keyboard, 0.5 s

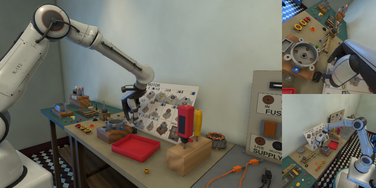R -58 297 895, 7 100 6, -57 -1 82, 29, tips 21 31 177, 22 101 178, 9 62 106, -14 57 94, -31 56 85. Base. Camera 366, 0 17 99, 100 1 0

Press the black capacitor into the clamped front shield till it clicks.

> d14 f4 s27 k2 e1 j4
